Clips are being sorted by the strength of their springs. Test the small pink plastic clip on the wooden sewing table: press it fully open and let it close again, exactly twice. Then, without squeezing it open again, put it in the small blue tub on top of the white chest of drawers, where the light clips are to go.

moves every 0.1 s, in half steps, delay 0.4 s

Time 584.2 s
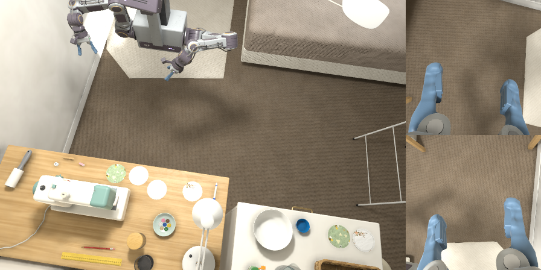C569 R350824493511587453401505486072e397773536 L459846476443582496512513598072e546802501

hold
B502501497
B506503490
B511505479
B517508468
B523510458
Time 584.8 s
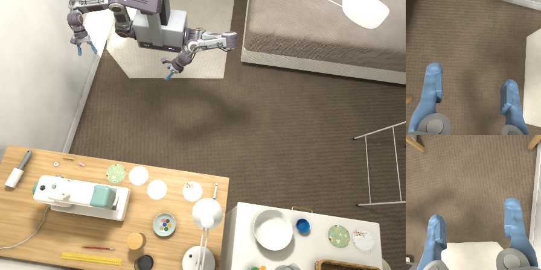C569 R350824493511587453401505486072e397773536 L459846476443582496512513598072e546802501

B528512450
B532514442
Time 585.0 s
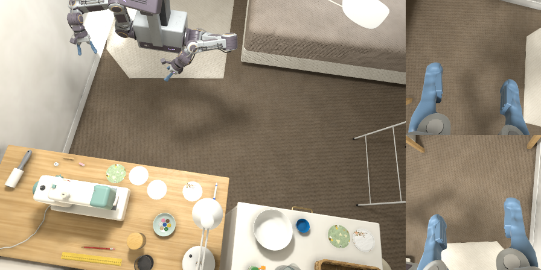C569 R350824493510587452401505488072e397773536 L458846474443582497514513598072e546802499

B536516434
B539517428
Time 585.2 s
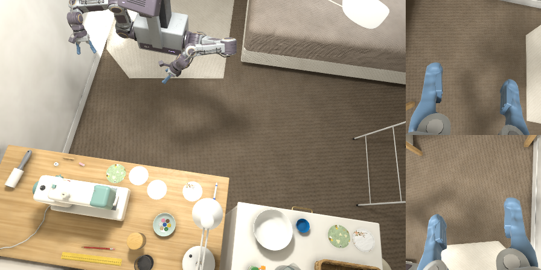C569 R348824494507587452400505493072e398773534 L455846470443582500519513597072e544802491

B542517424
B544517421
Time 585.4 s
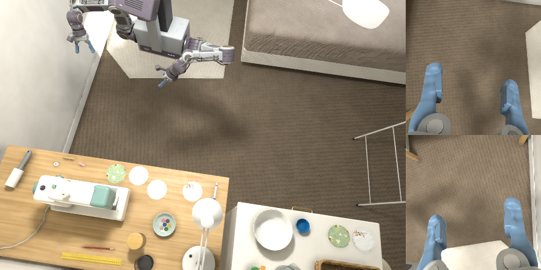C569 R345824496502587451400505503072e399773531 L449846461444582506529513595072e539802470

B545518419
B544518419
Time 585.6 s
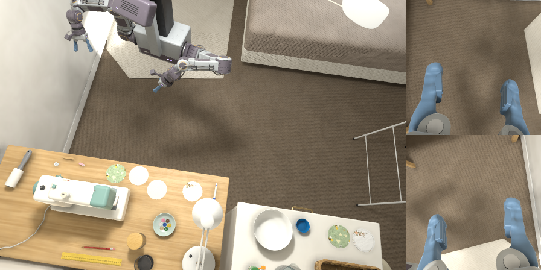C569 R343824498499587451401505511072e399773529 L443846454444582510536513592072e536802462

B544518420
B543518423
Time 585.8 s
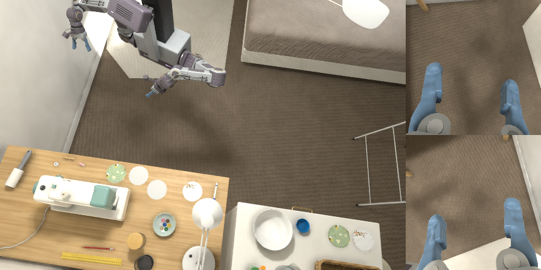C569 R340824500493587452403505523072e399773525 L435846446446582517547513588072e527802443

B540517426
B537516432
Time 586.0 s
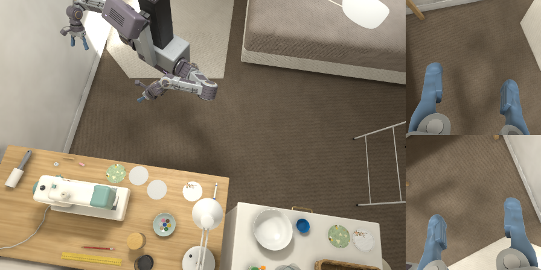C569 R336824504487587453406505534072e398773521 L424846438448582523557513581072e516802424

B534514438
B530512446
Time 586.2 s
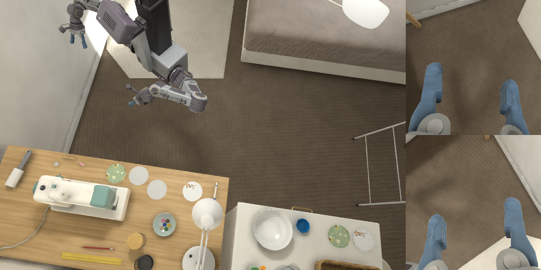C569 R334824508482587455411505545072e398773518 L413846432452582529566513574072e503802407

B525511455
B519509464
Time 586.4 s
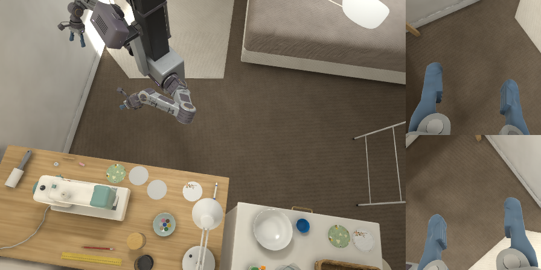C569 R332824511477587457416505555072e397773514 L403846427455582534574513566072e489802392

B513507474
B508504485
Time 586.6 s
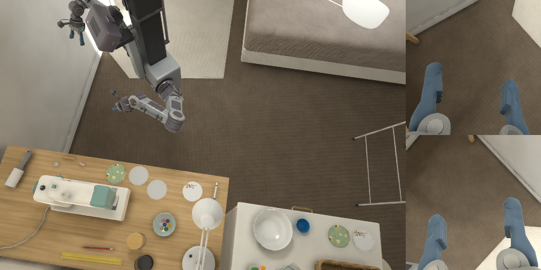C569 R331824514473587459422505562072e395773511 L394846424458582538579513559072e475802381

hold
hold
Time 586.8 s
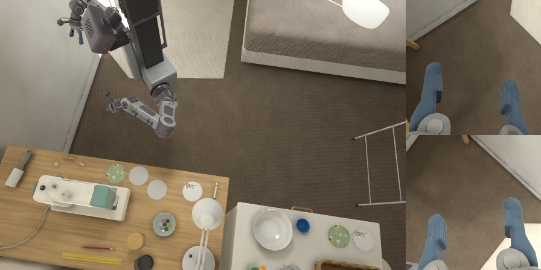C569 R330824516471587461426505567072e394773509 L387846423461582541583513554072e465802374

hold
hold
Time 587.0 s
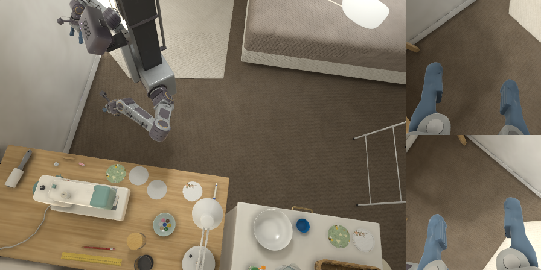C569 R330824518469587462428505569072e393773508 L384846422462582542585513551072e458802370

hold
L489506480501494502500
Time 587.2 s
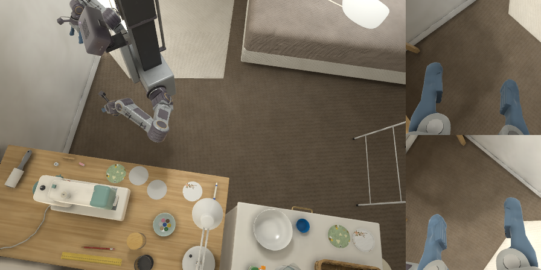C569 R330824518469587462428505569072e393773508 L383846422462582542585513551072e457802369

L476514458505488503500
L458524429511480507500
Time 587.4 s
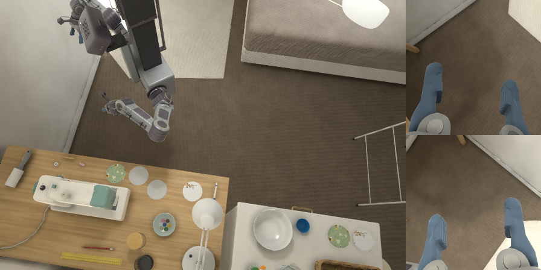C569 R330824518469587462428505569072e393773508 L384846422462582542585513551072e457802369

L444530406513474510500
L436536392514470511500
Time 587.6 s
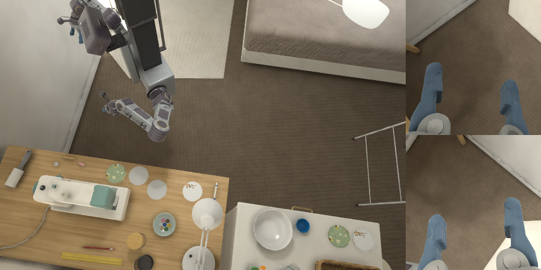C569 R330824518469587462428505569072e393773508 L383846422462582542585513551072e457802369

L434538384514468511500
L433540382514466511500
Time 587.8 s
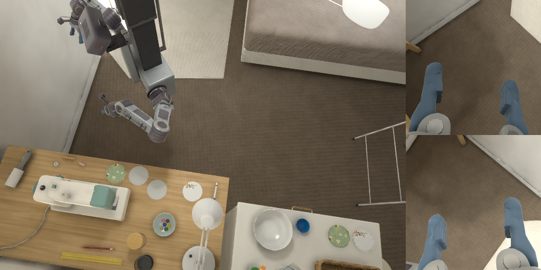C569 R330824518469587462428505569072e393773508 L382847419460581542583513554072e457803369

L433540379514466511500
L433540379514466511500
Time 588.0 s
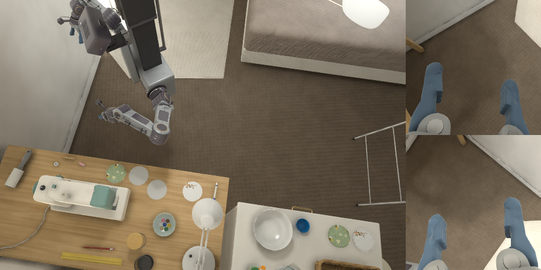C569 R330824518469587462428505569072e393773508 L377850412455578543579513560072e458806367

L432540378514466511500
L432540378514466511500
